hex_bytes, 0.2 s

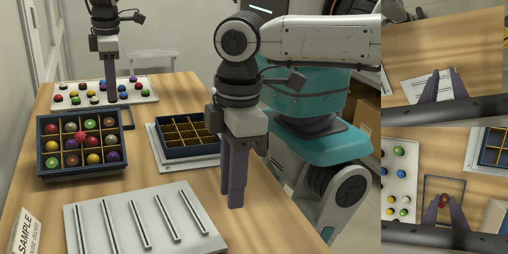R -211 388 984, -3 100 8, 23 8 -97, 26. L 67 388 532, 0 100 0, 22 0 -97, 28. Base. Camera 475, 0 45 90, 100 0 0

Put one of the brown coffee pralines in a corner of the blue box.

9C89777E68377F9800CEB800800800800800800C83800800800
